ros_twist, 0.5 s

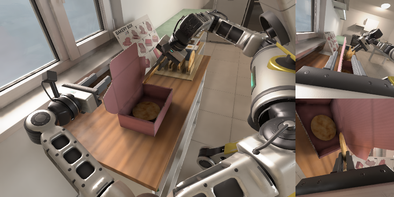R 446 -91 193, 58 2 -82, 81 3 58, 10. L 532 168 262, 4 -100 0, -100 -4 1, 43. Base. Camera 199 489 525, 37 -69 -63, -90 -43 -5

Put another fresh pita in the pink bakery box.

right_twist: {linear: {x: -0.026, y: 0.168, z: -0.107}, angular: {x: 0.02, y: -0.46, z: 0.01}}
right_gripper: {position: 0.007}
left_twist: {linear: {x: 0.000, y: 0.000, z: 0.000}, angular: {x: 0.00, y: 0.00, z: 0.00}}
left_gripper: {position: 0.043}
cmd_vel: {linear: {x: 0.000, y: 0.000}, angular: {z: 0.000}}
